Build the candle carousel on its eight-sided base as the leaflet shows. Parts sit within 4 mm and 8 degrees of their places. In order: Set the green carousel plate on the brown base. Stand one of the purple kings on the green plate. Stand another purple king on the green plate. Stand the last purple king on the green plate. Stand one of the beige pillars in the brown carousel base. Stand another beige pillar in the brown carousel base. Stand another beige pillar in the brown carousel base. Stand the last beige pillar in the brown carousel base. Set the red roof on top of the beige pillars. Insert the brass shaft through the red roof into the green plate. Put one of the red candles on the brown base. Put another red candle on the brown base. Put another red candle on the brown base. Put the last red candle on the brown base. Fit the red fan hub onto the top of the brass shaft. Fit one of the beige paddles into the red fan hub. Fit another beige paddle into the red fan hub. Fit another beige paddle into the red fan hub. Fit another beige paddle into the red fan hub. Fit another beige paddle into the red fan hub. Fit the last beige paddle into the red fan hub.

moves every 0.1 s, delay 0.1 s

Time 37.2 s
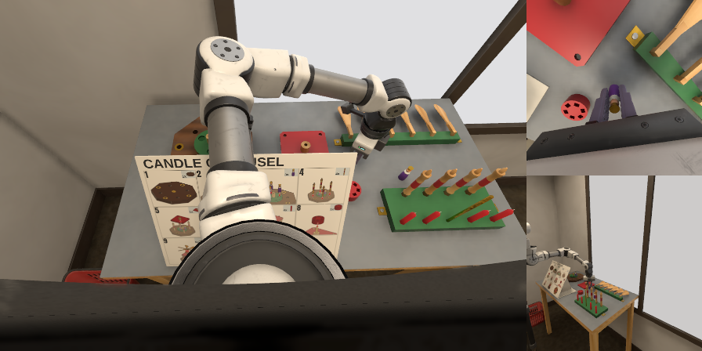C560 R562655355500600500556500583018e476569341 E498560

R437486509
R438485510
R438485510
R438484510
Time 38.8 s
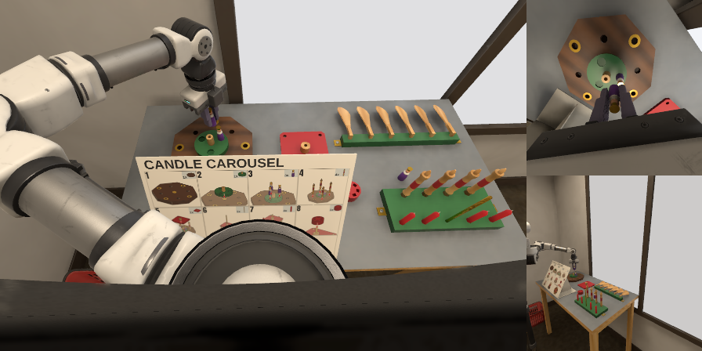C560 R459635372500600500556500583018e417556295 E498560

R483532502
R494527501
R499519501
R500510500
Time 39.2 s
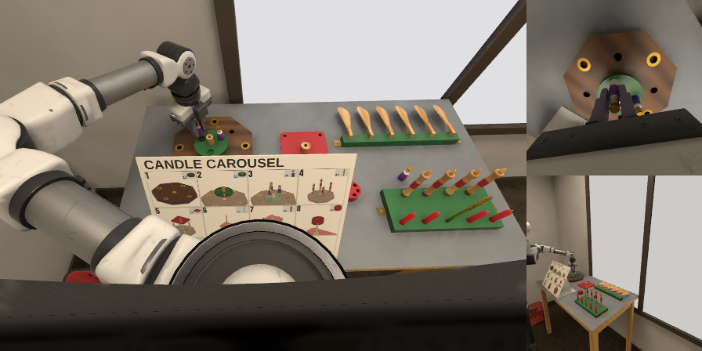C560 R450648373500600499556500583018e415563293 E498560

R501503500
hold
hold
hold
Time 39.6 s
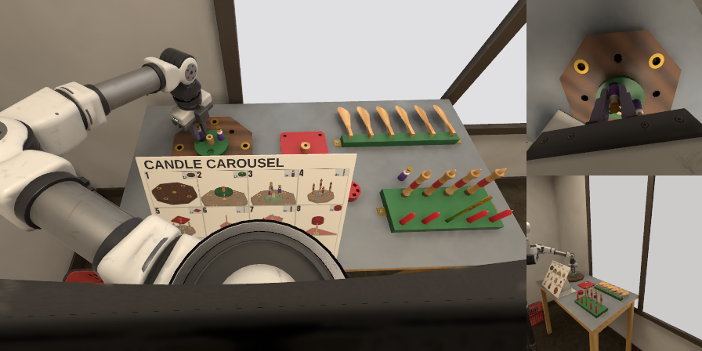C560 R450650373500600500556500583018e415564294 E498560

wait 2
R500503500
R500507501
R500509501
R500508500
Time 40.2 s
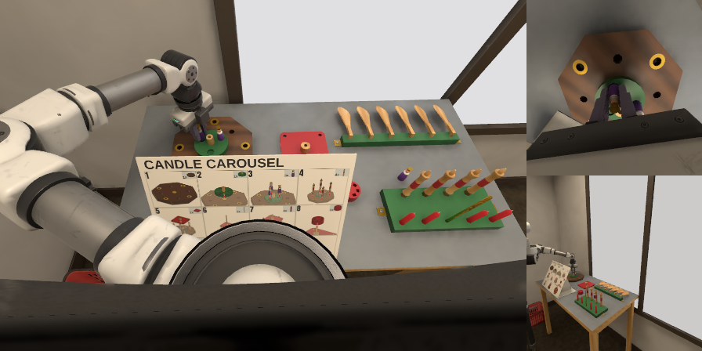C560 R450652373500600500556500583018e415564294 E498560

hold
hold
hold
hold
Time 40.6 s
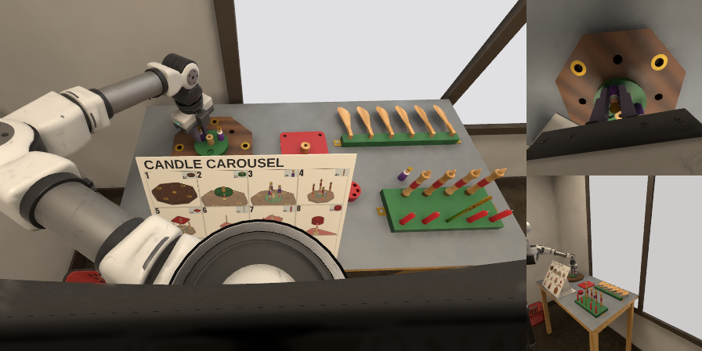C560 R450654373500600500556500583018e415566295 E498560

hold
hold
R500500500500500500513
hold
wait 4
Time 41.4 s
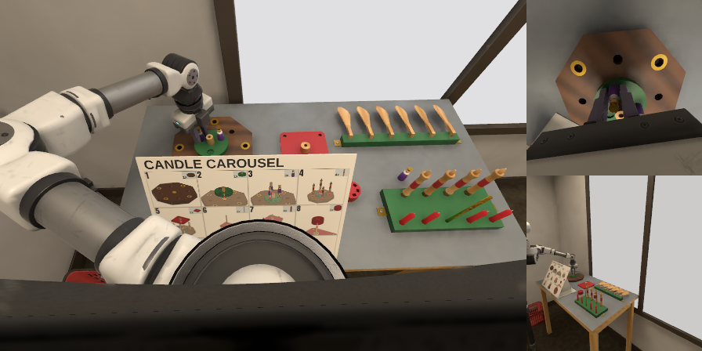C560 R450653373500600500556500583029e415566294 E498560

hold
hold
R500490500
R500480500
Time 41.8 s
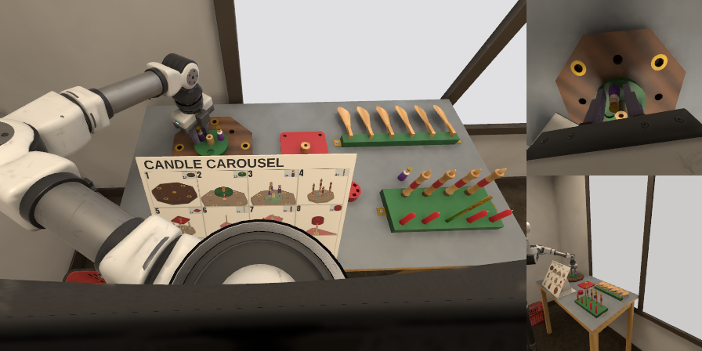C560 R450653373500600500556500583031e415566294 E498560

R502471499
R507469496
R520469493
R536473490500501500511e504487503
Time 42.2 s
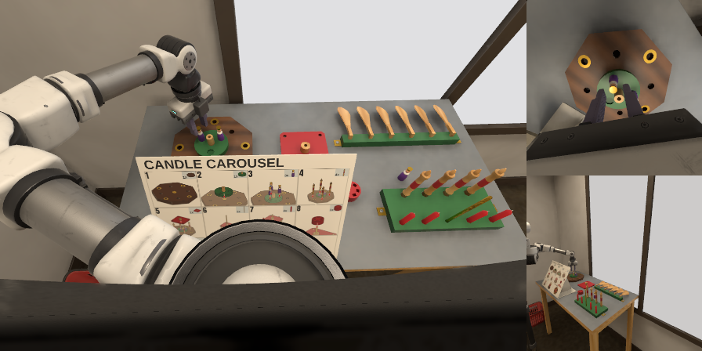C560 R452641372500600500556500583031e415560293 E498560

R553483488500503500500e508490511
R563494487500506500500e512495520
R568503487500509500500e516498527
R568507487500510500500
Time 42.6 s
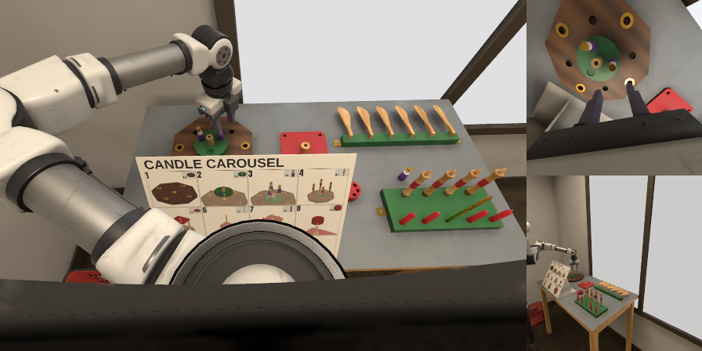C560 R471635368500600500560500580042e419555297 E498560

R568509487499510499500
R568510487499510499500
R568510487500510500500
R568509488500510500500
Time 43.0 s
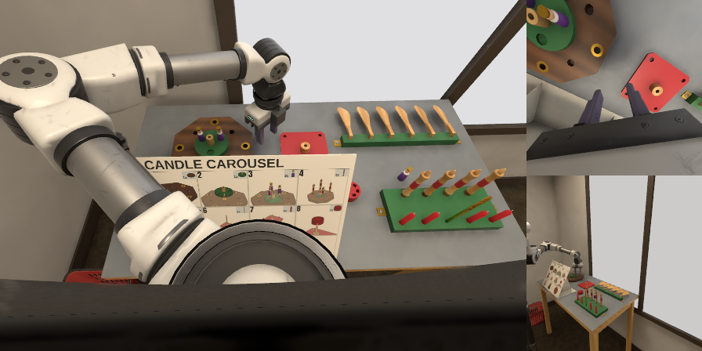C560 R499639362500600500571500570042e428556311 E498560

R569508488500510499500
R569507488500510499500
R569506488500510500500
R569505488500508500500
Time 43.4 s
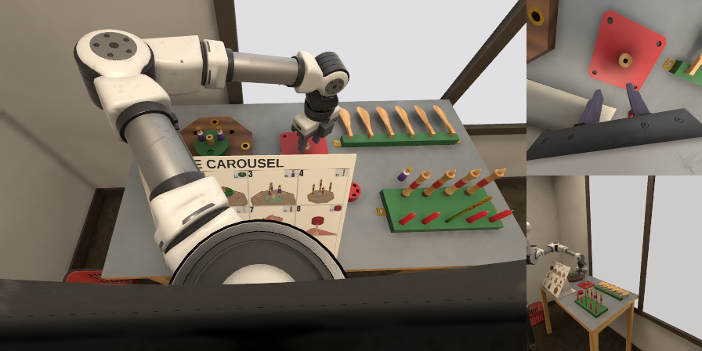C560 R532642356500600500582500558042e446559327 E498560

R569503489501505499500
R569502489
R569501489
R569501489
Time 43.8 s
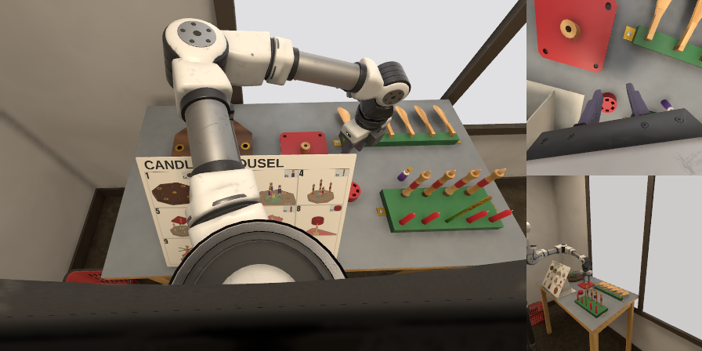C560 R561644351500600500585500553042e470562339 E498560

R568501490
R565502490
R556503492500500499500
R545505494
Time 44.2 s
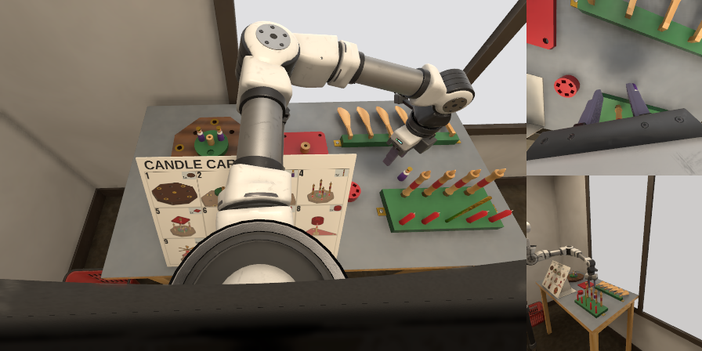C560 R588645346499600500585501553042e497565343 E498560

R531507496
R518508497
R508505500
hold
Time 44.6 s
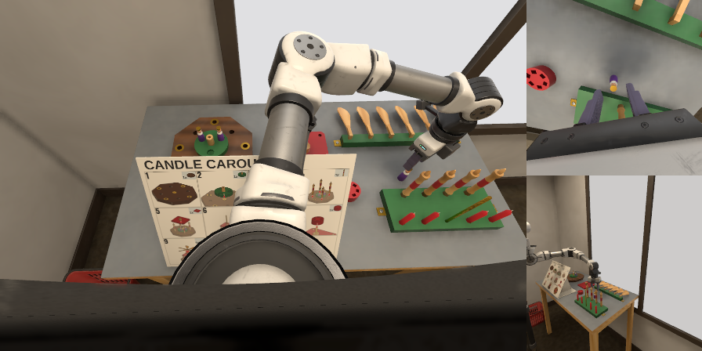C560 R599648345500600500585501553042e511568342 E498560

hold
hold
R500500500
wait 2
R499510498e498509500
R497520496
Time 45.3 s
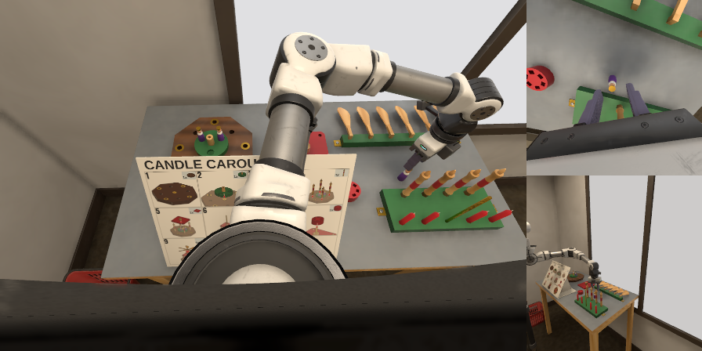C560 R600648345500600500585500553042e512568342 E498560

R497528497
R500527499
R500527499
R500522500
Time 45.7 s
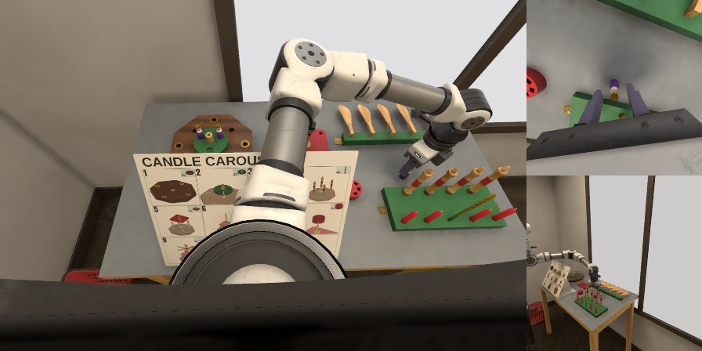C560 R599655344500600500585500553042e512572342 E498560

R500512500
R500504500
hold
hold
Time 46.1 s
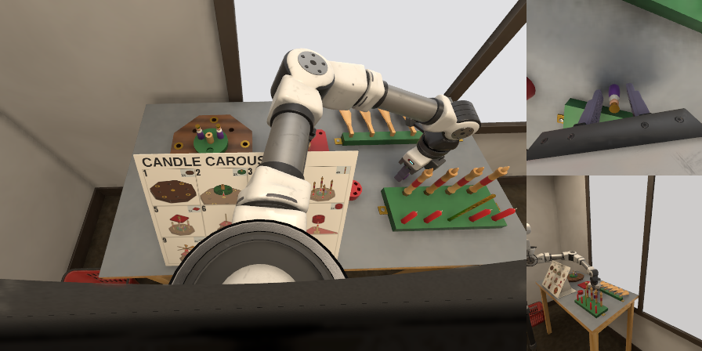C560 R599661344500600500585500553042e513575342 E498560

R500500500500500500460
R500500500500500500460
R500500500500500500460
R500500500500500500463
hold
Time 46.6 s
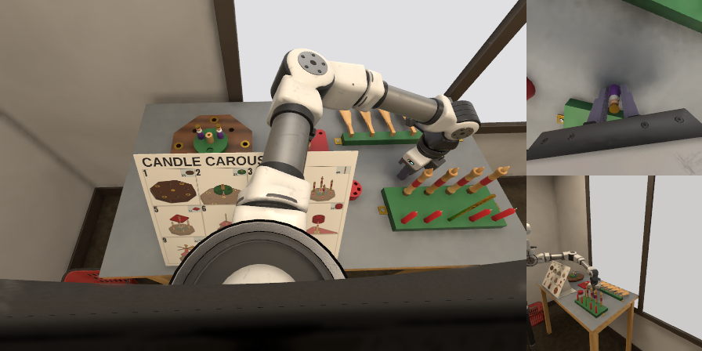C560 R599661344500600500585500553019e513575342 E498560

hold
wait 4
R496492503
R491484506
R477483513500501500500
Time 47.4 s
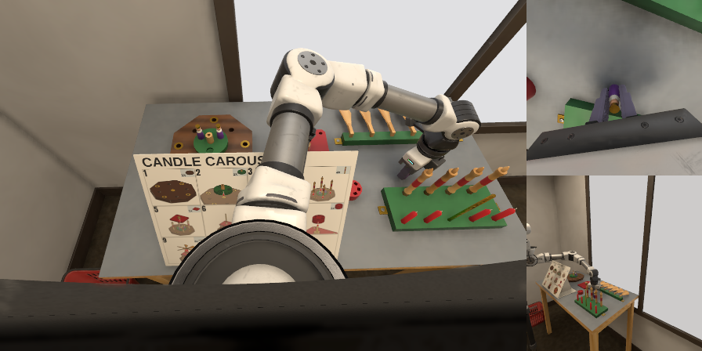C560 R599660344500600500585500553018e512574342 E498560

R463488518500502500500
R449493521500505500500
R441496520500507501500
R436497516499508501500
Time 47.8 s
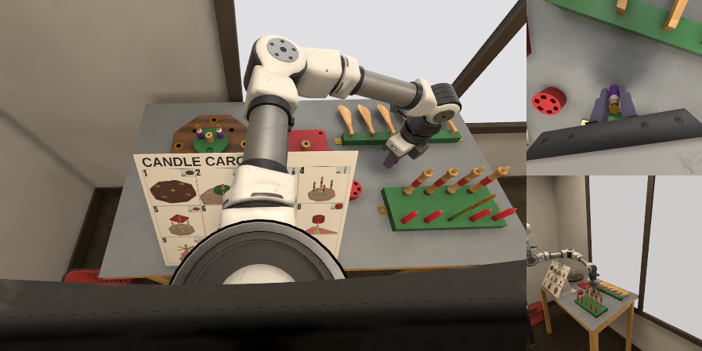C560 R585655351500600500587499550018e498570343 E498560

R435496511499508501500
R435495506500508501500
R435494503500509501500
R434492501499509501500
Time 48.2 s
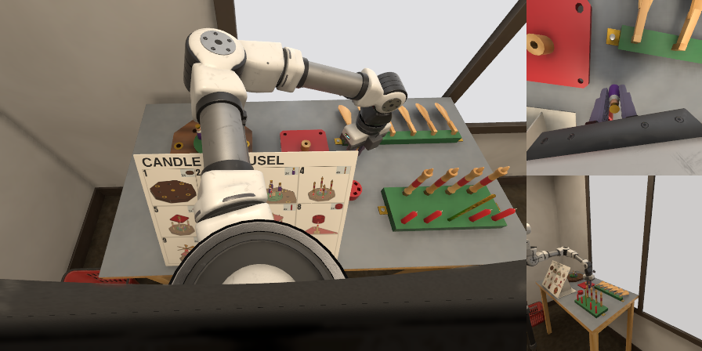C560 R558653356500600500592500539018e473566340 E498560

R434491499499508501500
R435490497500508500500
R436490497500508500500
R436490497499509501500
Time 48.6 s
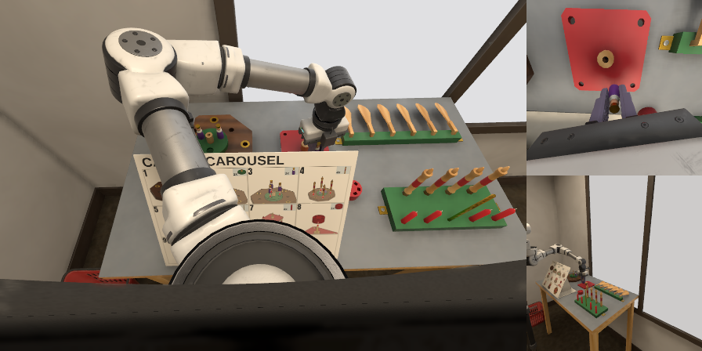C560 R531649356500600500596500527018e449560329 E498560

R435491498499509501500
R435491499499508501500
R435492500499508500500
R435494503500508500500
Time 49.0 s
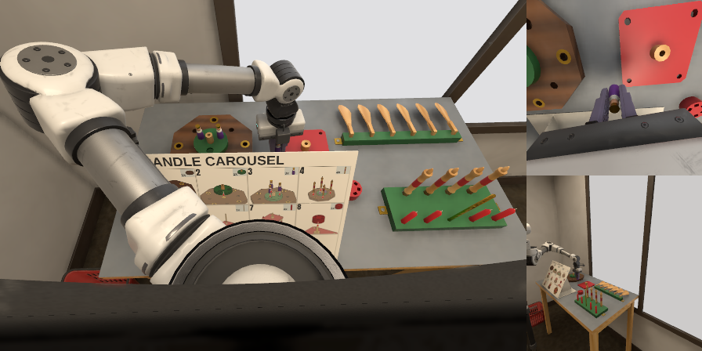C560 R507645355500600500599500516018e430555313 E498560

R435497505500508501500
R438500507500506501500
R442502508500504500500e482506470
R450505508
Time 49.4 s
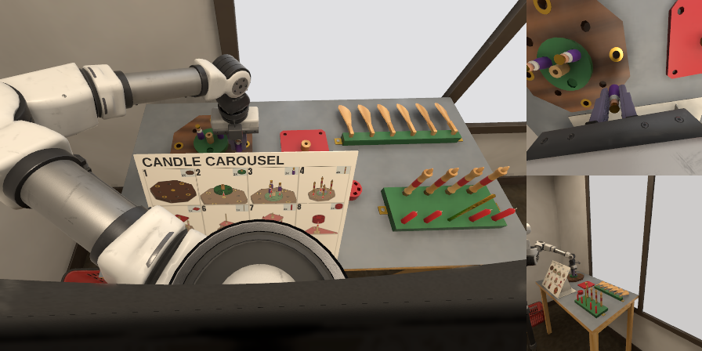C560 R477643357500600500600500504018e418553296 E498560

R460508508
R474510506500500501500
R485509503
R493506501
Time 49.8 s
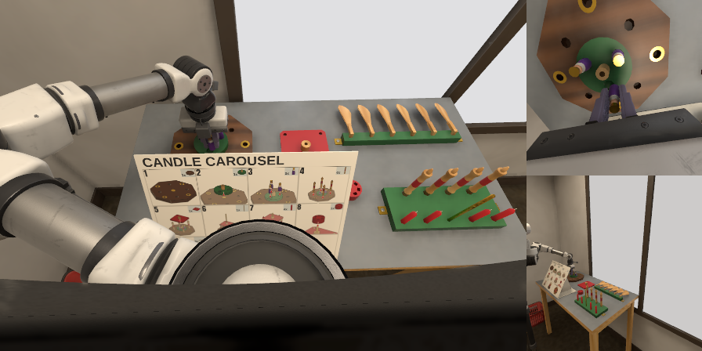C560 R460647360501600500600499503018e414556289 E498560

hold
R500500500
hold
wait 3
R500503500500500499500
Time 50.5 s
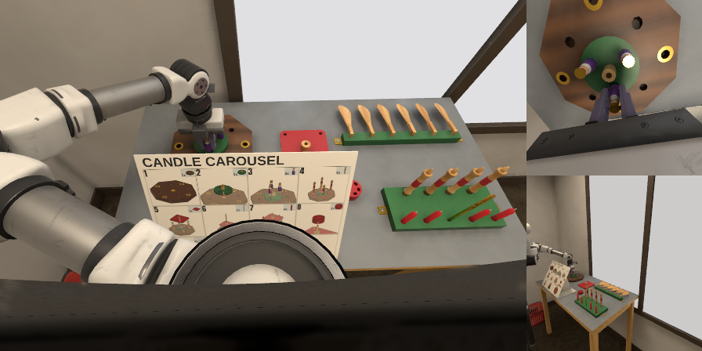C560 R458648361500600500600500503018e414557288 E498560

R500506500500500498500
R500507500
R500507501
hold
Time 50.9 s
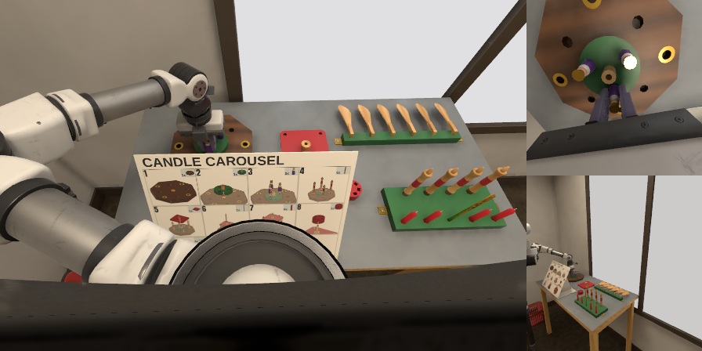C560 R458650361502600500600498503018e413559288 E498560

R500502500
hold
hold
R500500500500500500513
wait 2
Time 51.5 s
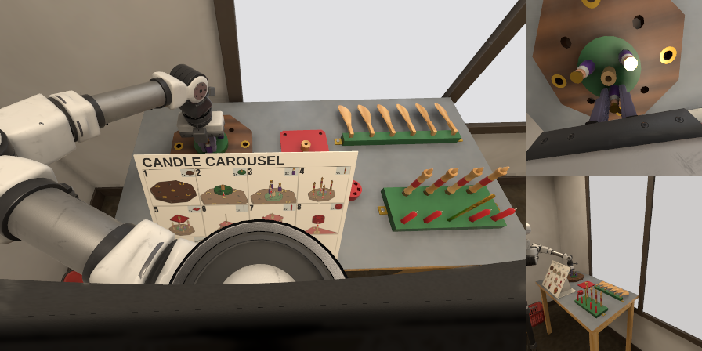C560 R458651361502600500600498503018e413559288 E498560

hold
hold
hold
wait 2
R500491500
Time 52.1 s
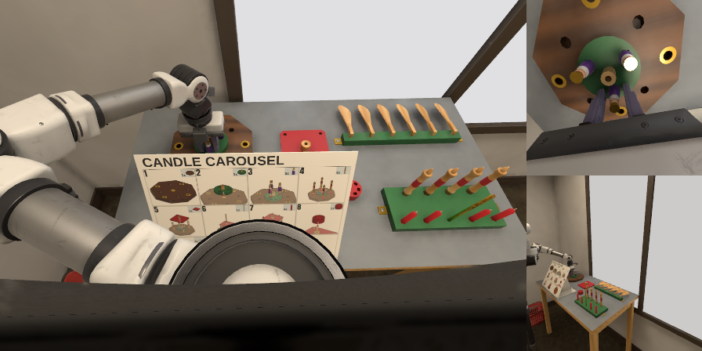C560 R458651361502600500600498503031e413559288 E498560

R500481500
R501473499
R503470498
R514471494
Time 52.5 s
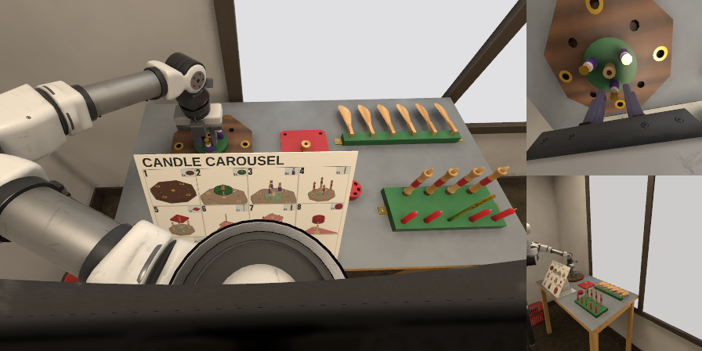C560 R458644361502600500600498503031e414556287 E498560

R527475492
R545482490
R557488489499500500509
R564493489
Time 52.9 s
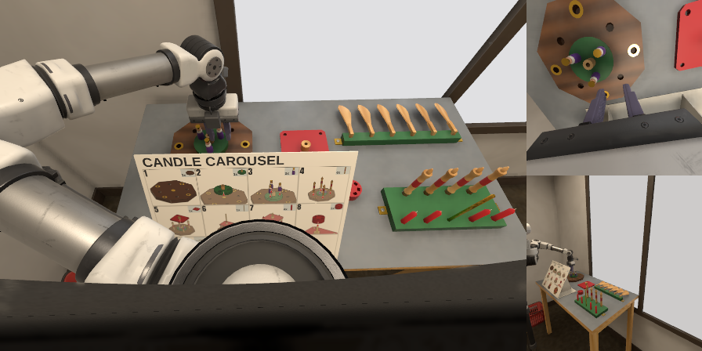C560 R472633357502600500600498503031e416549288 E498560

R565496489500499500500
R566497489501496499500
R566497490500492499500
R566496490500487500500e532503541
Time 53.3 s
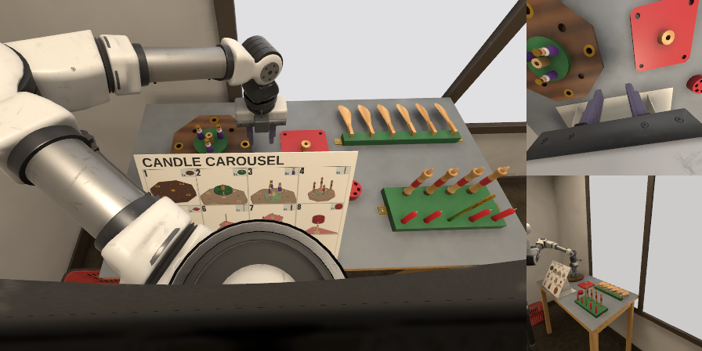C560 R499631352502600500600498507040e425545302 E498560

R566496489500483500500e534513542
R565496488500480500500e538510540
R565495488500480500500e546501538
R565494488501480500500
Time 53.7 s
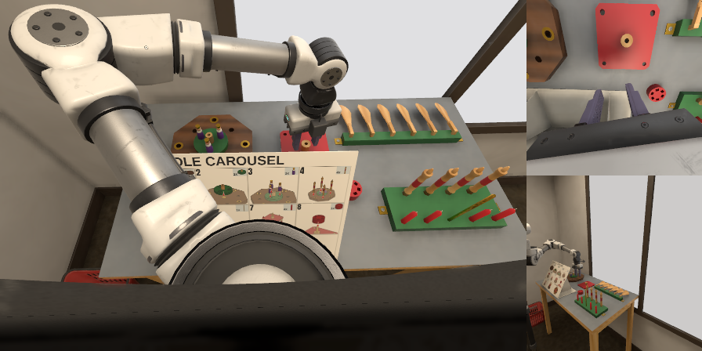C560 R526629347501600500595499531040e440548319 E498560

R565493488501480500500
R565492487500480499500
R565491486500480499500
R564491485500483499500
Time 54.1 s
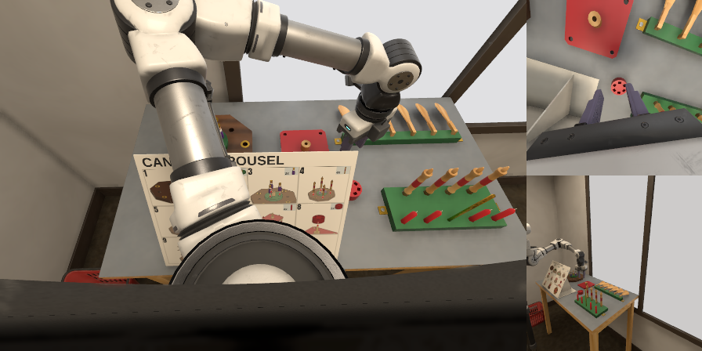C560 R550627343500600500584500554040e463545333 E498560

R563490484500487500500
R561490483500492500500
R558490483500497499500
R549492484
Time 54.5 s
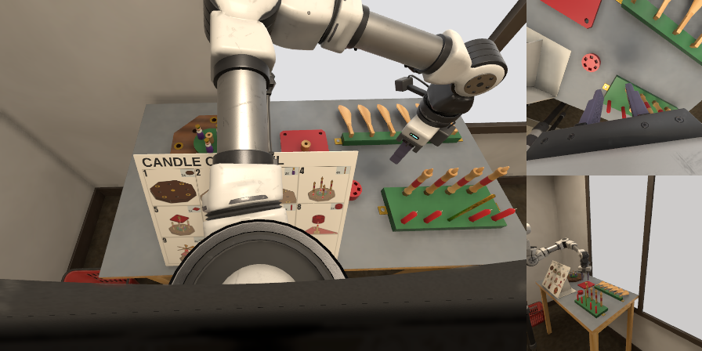C560 R579623335499600500572501569040e489543338 E498560

R539495485
R526500488
R515504492
R506504496
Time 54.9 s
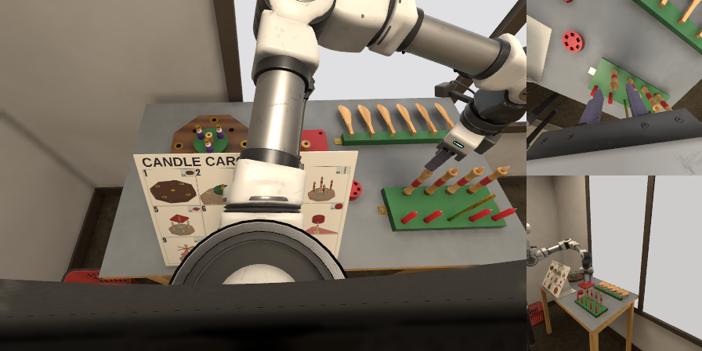C560 R594621329500600500572500569040e505544338 E498560

hold
R500500500
hold
hold
R499508499
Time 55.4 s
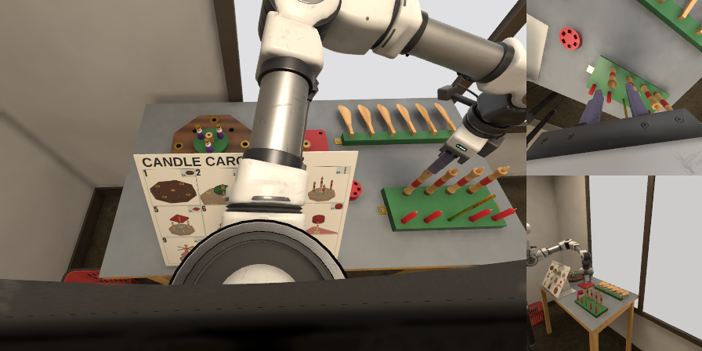C560 R595622329500600500572500569040e507544338 E498560

R498517498
R498524499
R499525500
R500527500
